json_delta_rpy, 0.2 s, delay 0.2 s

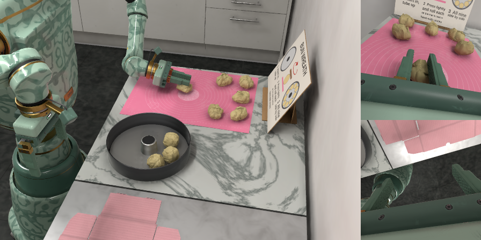R 342 -418 308, 0 0 -100, 0 -100 0, 110. L 475 298 44, 97 9 -20, 9 -100 0, 27. Base. Camera 794 -999 964, -20 74 -64, 97 26 0

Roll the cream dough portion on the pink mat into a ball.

{"left": {"position": {"x": 29.9, "y": -26.0, "z": -4.4}, "rotation": {"roll": -0.2, "pitch": 0.0, "yaw": 0.0}, "grip": 0.27}}
